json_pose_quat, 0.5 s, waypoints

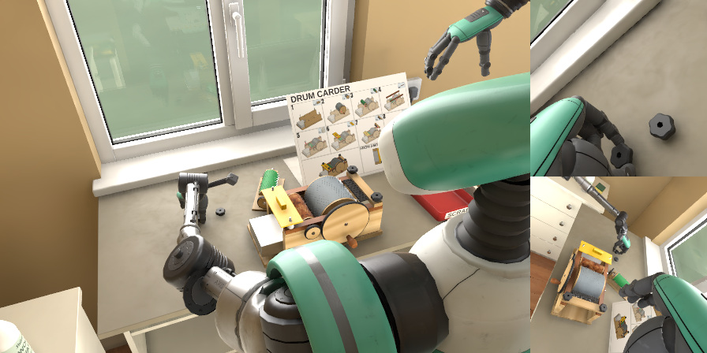R 477 -335 1280, -1 1 -100, 28 96 1, 96, tips 15 -12 123, 21 106 124, 4 106 125, -13 107 122, -28 104 102. L 701 264 865, -1 2 -100, -100 0 1, 12, tips 16 -29 124, 15 -67 125, 6 -45 63, -10 -43 56, -22 -42 51. Base. Camera -216 330 1655, 77 -23 -59, -32 -95 -5
{"right": {"position": [0.477, -0.335, 1.280], "rotation": [0.004, -0.142, -0.990, -0.005], "gripper": 0.096, "thumb": [0.015, -0.012, 0.123], "index": [0.021, 0.106, 0.124], "middle": [0.004, 0.106, 0.125], "ring": [-0.013, 0.107, 0.122], "little": [-0.028, 0.104, 0.102]}, "left": {"position": [0.701, 0.264, 0.865], "rotation": [0.003, -0.706, 0.708, 0.011], "gripper": 0.012, "thumb": [0.016, -0.029, 0.124], "index": [0.015, -0.067, 0.125], "middle": [0.006, -0.045, 0.063], "ring": [-0.010, -0.043, 0.056], "little": [-0.022, -0.042, 0.051]}, "base": [0.000, 0.000, 0.000]}

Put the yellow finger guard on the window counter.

{"left": {"gripper": 0.020, "thumb": [0.015, -0.023, 0.124], "index": [0.015, -0.071, 0.125], "middle": [0.006, -0.044, 0.068], "ring": [-0.010, -0.042, 0.058], "little": [-0.022, -0.041, 0.053]}}
